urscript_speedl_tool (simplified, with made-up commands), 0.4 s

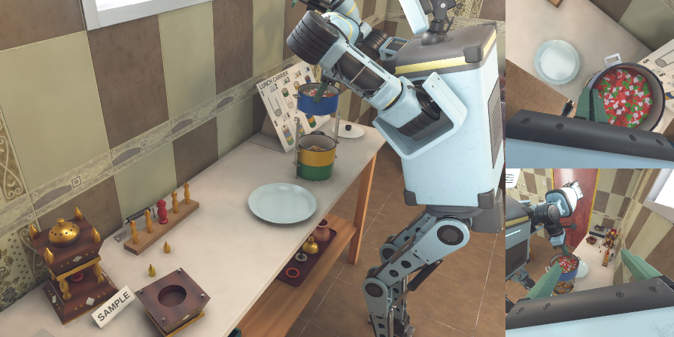R 202 300 1569, -33 27 -91, -89 -40 21, 110. L 213 514 1288, -35 94 7, 18 0 98, 4. Base. Camera 846, 0 52 85, 100 0 0

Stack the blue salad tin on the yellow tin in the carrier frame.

right: speedl(in_tool([0.000, 0.000, 0.000, 0.00, 0.00, 0.00]), a=5)
right: rq_move(0)
left: speedl(in_tool([-0.031, 0.010, 0.010, 0.00, 0.00, -0.01]), a=5)
left: rq_move(254)
set_base([0.000, 0.000, 0.000])
